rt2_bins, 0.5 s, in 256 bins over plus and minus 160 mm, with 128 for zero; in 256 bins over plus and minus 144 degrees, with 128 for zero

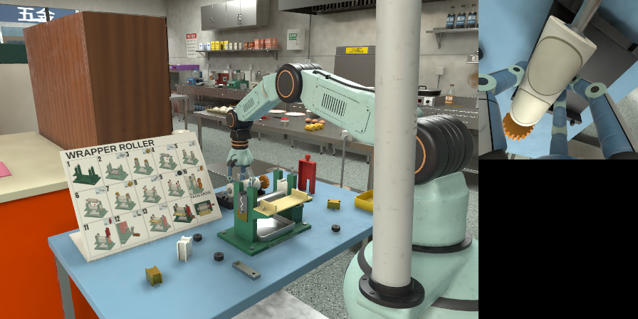R 659 -115 48, 0 0 -100, 100 1 0, 26, tips 0 -47 146, 6 6 147, -5 6 147. Base. Camera -285 672 501, 74 -61 -27, -64 -77 0

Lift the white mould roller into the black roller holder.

0 129 128 110 127 128 129 225 128 122 130 140 135 136 117 134 137 128 128 128
